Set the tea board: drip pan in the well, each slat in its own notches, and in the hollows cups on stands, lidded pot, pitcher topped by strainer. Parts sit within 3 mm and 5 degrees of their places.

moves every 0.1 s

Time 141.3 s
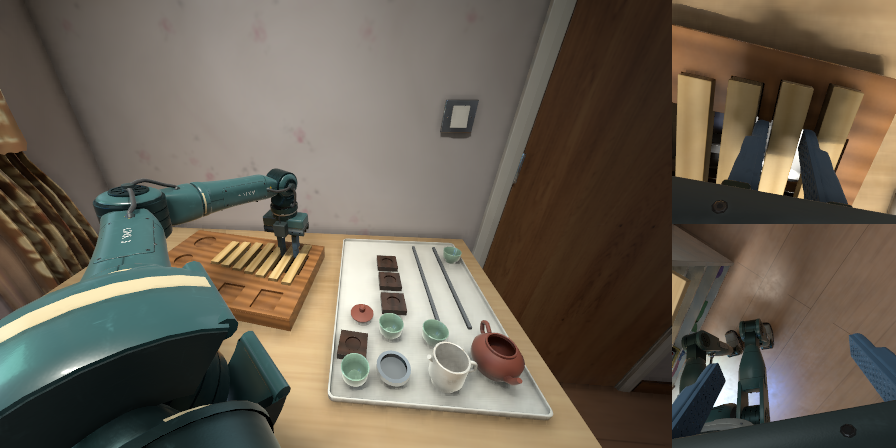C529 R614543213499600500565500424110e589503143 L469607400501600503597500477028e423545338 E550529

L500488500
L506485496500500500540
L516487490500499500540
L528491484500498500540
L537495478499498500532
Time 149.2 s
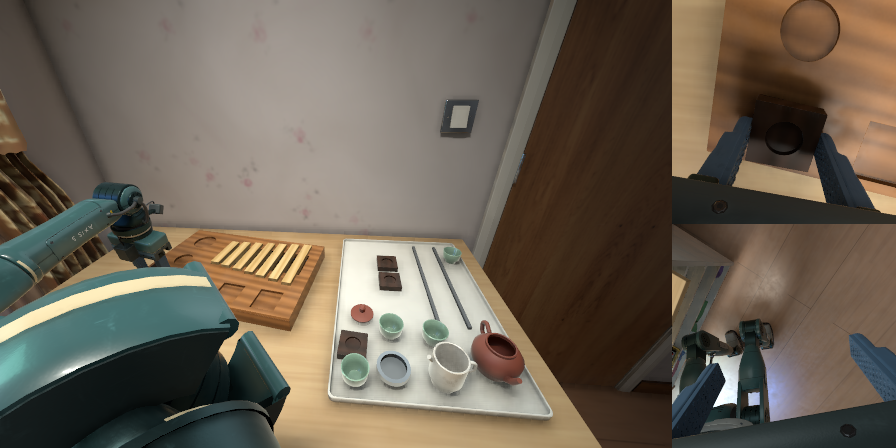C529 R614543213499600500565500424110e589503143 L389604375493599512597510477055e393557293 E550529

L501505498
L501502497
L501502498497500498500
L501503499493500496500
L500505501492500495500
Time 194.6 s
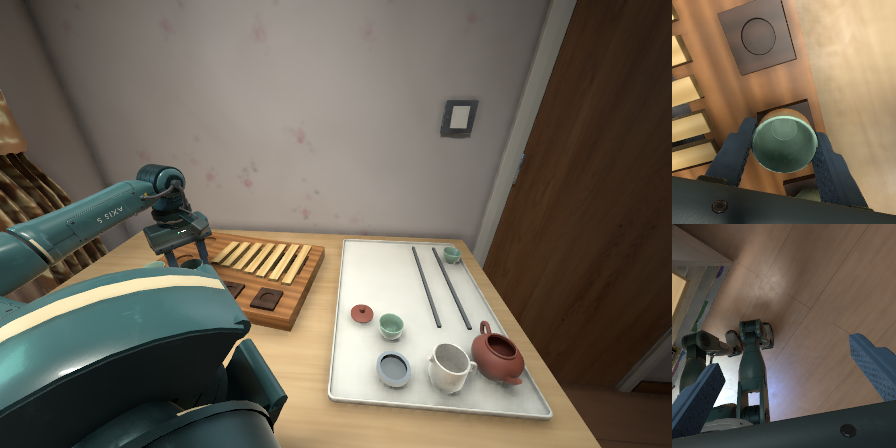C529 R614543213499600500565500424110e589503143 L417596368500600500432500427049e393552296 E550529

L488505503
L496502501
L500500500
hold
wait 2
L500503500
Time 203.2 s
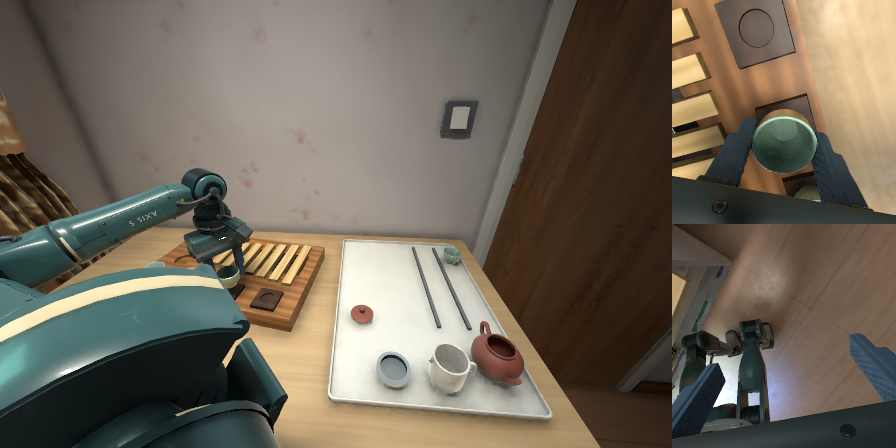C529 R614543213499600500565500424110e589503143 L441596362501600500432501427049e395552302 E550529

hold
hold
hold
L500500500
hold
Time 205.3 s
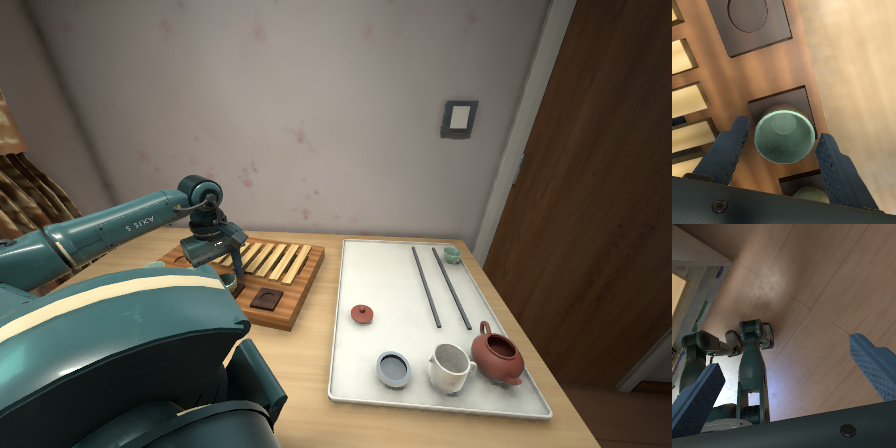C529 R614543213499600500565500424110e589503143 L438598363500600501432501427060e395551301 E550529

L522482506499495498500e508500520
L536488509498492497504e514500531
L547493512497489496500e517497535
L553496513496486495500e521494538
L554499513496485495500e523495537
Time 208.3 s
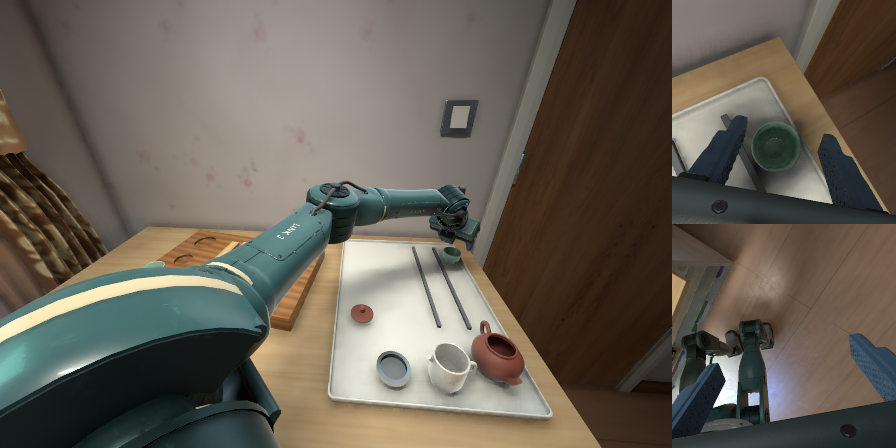C529 R614543213499600500565500424110e589503143 L589600404544578544571500430064e498547346 E550529

L499500502
hold
hold
L500513501
L500526502
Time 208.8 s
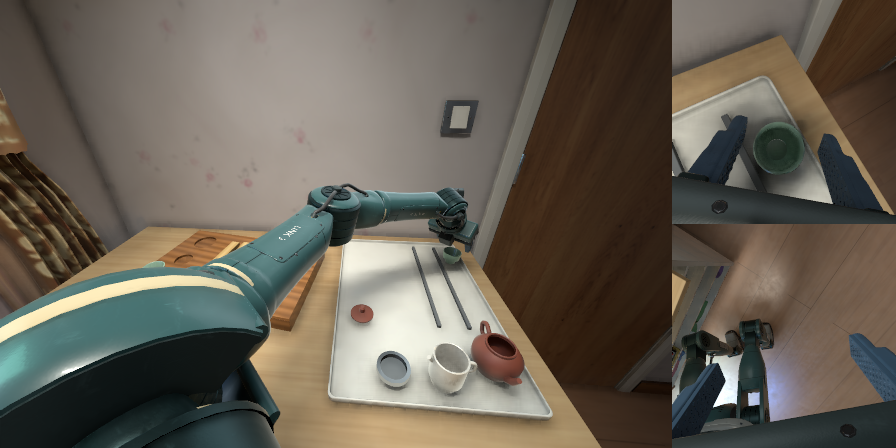C529 R614543213499600500565500424110e589503143 L589604405543578544571500430064e499548346 E550529

L500528502
L501520501
L500510500
hold
L500501500
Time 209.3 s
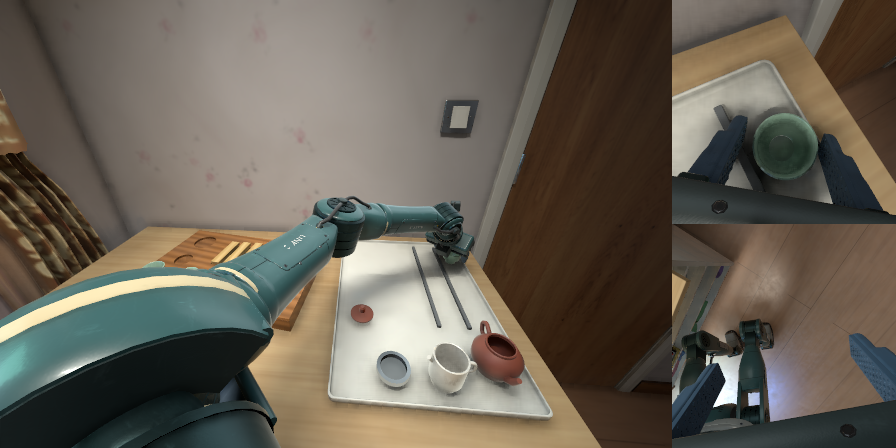C529 R614543213499600500565500424110e589503143 L589612405544578544571500430064e501553345 E550529

L500500500500500500475
hold
hold
hold
hold
hold
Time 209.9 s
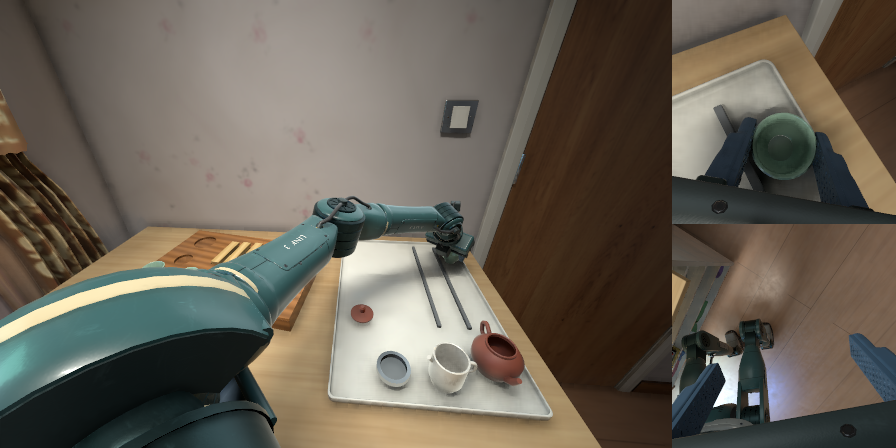C529 R614543213499600500565500424110e589503143 L589612405544578544571500430049e501553344 E550529

L500498500
L500488500
L498479499
L485478494500502501500
L470484488499505501500
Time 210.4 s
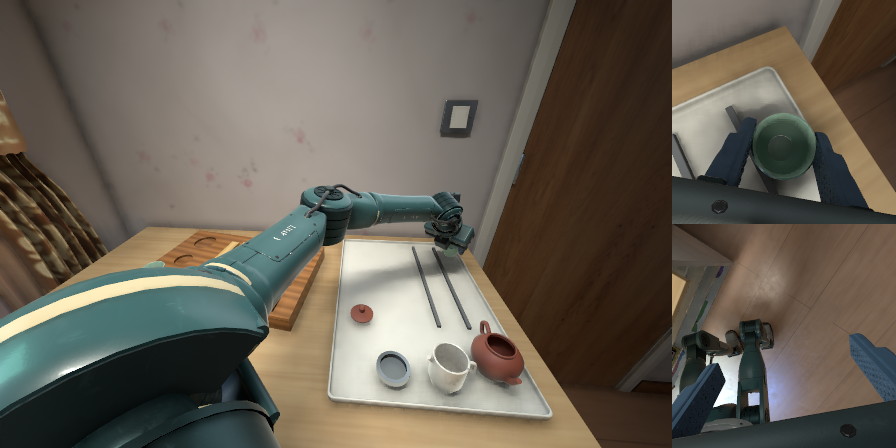C529 R614543213499600500565500424110e589503143 L585604403544578544570501428049e496549347 E550529

L457489484499507500500
Re500500500 L450491481499509500500e434488513
L447493479499510500500e433489506
L446494478499510500500
L447495478499510500500
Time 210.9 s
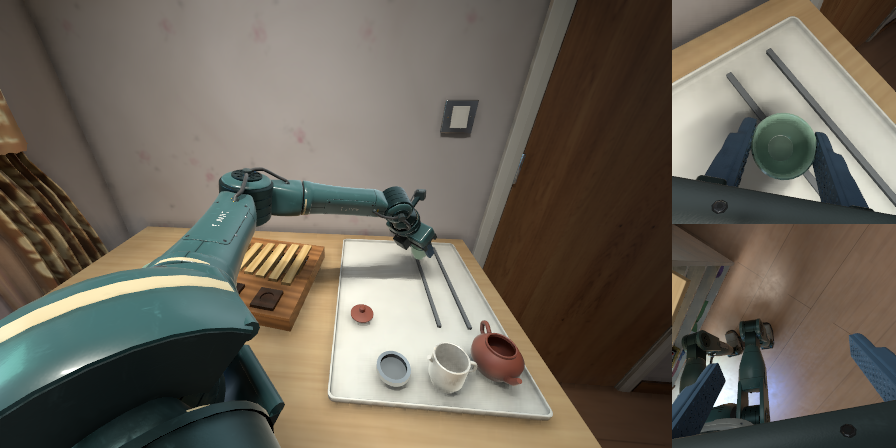C529 R614543213499600500565500424110e589503143 L558599393551578536557500418049e462543352 E550529

L448495479499511500500
L447495479500512501500
L448495479500512501500
L447496478499512500500
L448496478499512500500
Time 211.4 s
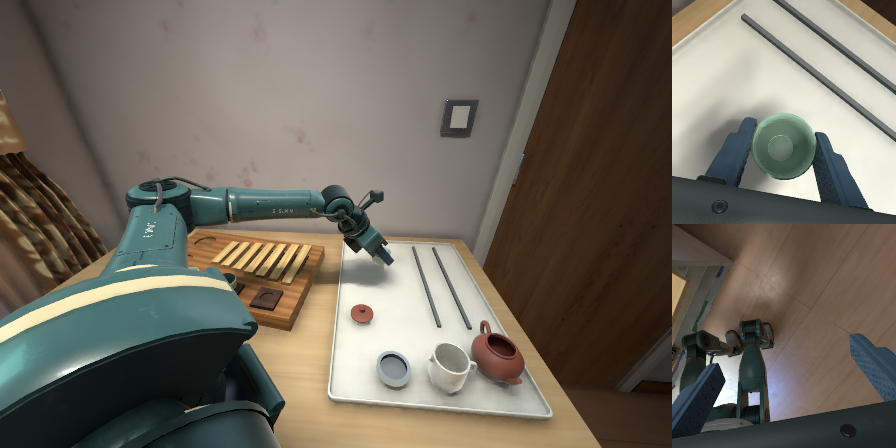C529 R614543213499600500565500424110e589503143 L530596382557578524539501408049e431545343 E550529

L448496479500512500500
L448496479500512500500
L447497479499512500500e459507461
L446498479499512501500e464510461
L447498479499511500500
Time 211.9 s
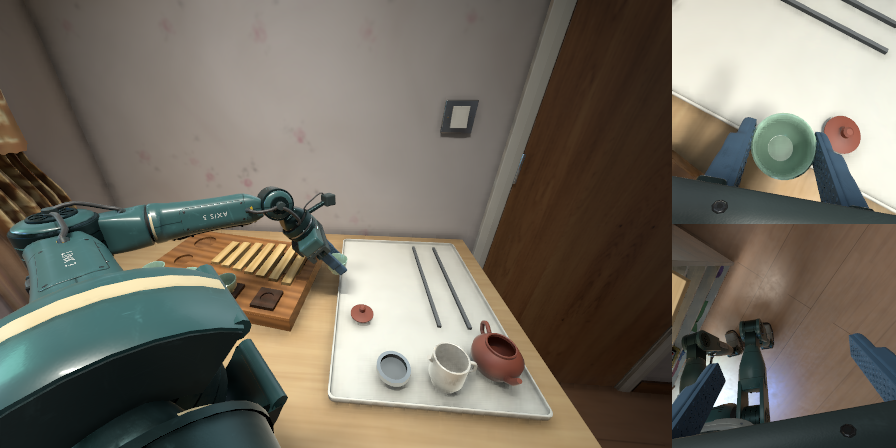C529 R614543213499600500565500424110e589503143 L502594371560579512518501402049e408548324 E550529

L446498478500511500500
L447499479500511500500e476509458
L447500480499511500500e481511460
L448501480499510500500e484511460
L452502481500508500500e488506464
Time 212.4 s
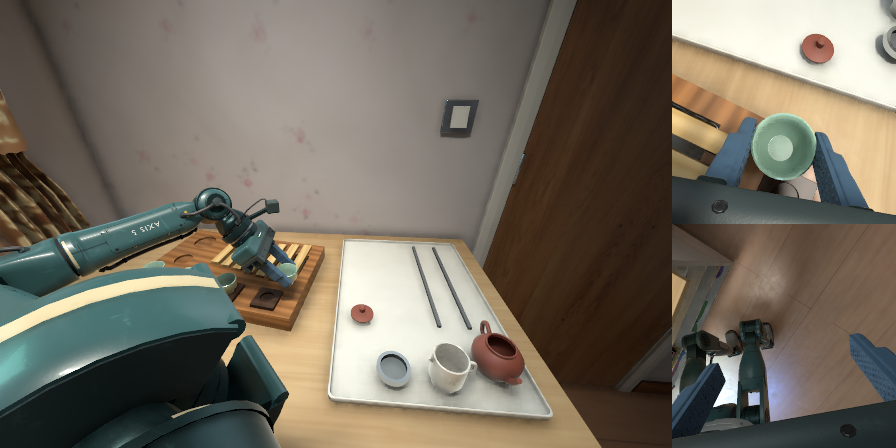C529 R614543213499600500565500424110e589503143 L476593361562578502502501400049e395554301 E550529

L462506485500506501500e492506472
L475508491500504501500e496502484
L487506496e498500492
L495502499499501500500e500501499
L499500500
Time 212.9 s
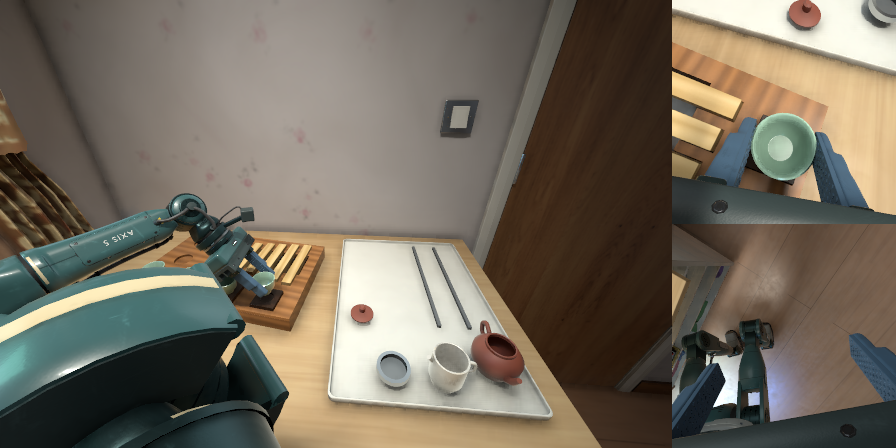C529 R614543213499600500565500424110e589503143 L464596357562579497495500400049e393555293 E550529

hold
L500501500
L501503500
L501507500501500500500
L501509500
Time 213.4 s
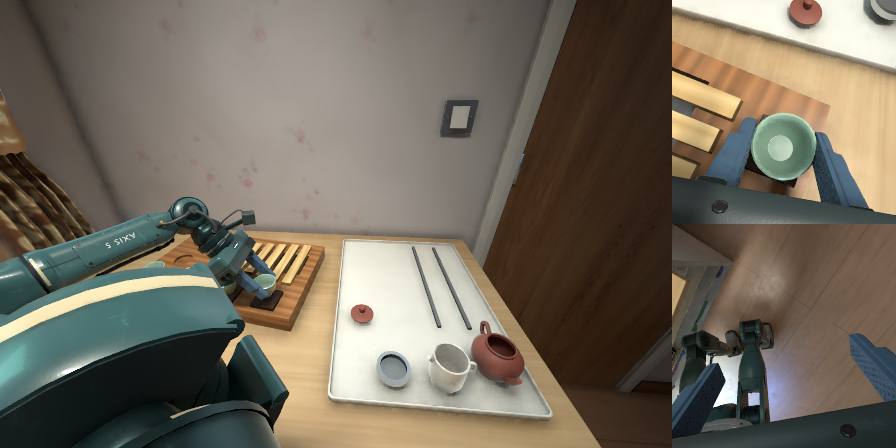C529 R614543213499600500565500424110e589503143 L464598357561579498495501400049e393556293 E550529

L500509500
L500508500
L500508500
hold
hold
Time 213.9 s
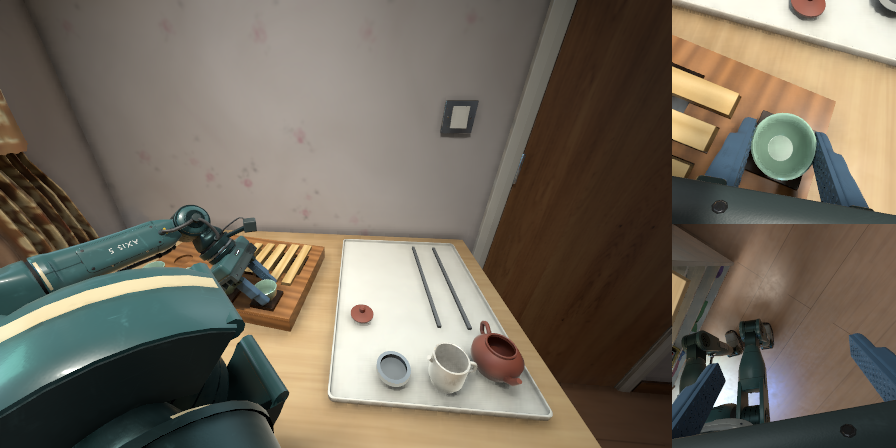C529 R614543213499600500565500424110e589503143 L464602357562579498495501400049e393556293 E550529

hold
L500501500500500500511
hold
hold
hold
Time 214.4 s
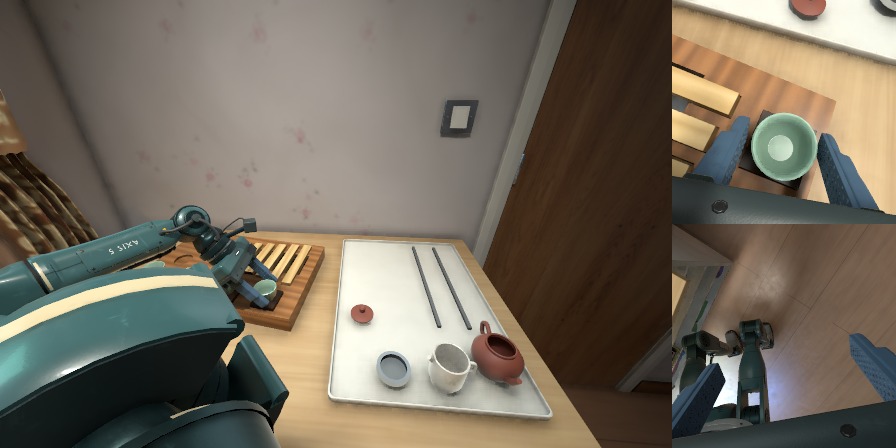C529 R614543213499600500565500424110e589503143 L464602357562579498495501400060e393556293 E550529

L500493500
L500481500
L509476497500503500500
L525482492500509501500e504498517
L539489487500515502538
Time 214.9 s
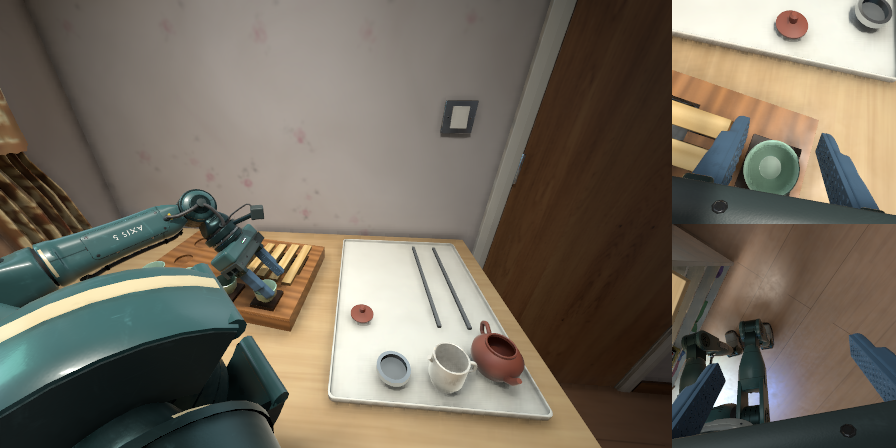C529 R614543213499600500565500424110e589503143 L469594355561579494489501401060e393554296 E550529

L546494485500518502500
L546497484500519501500
L545498484500519501500
L542498485500519501500
L541498485501519501500
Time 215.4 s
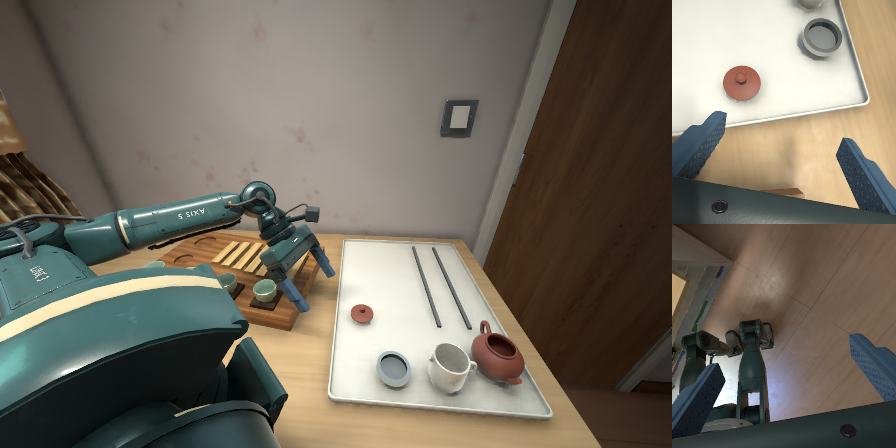C529 R614543213499600500565500424110e589503143 L495592346552581473453500412098e402550317 E550529

L539499486501519501500
L539500487501520501500
L537500488501519501500
L537500487501519501500
L537500487501519501500
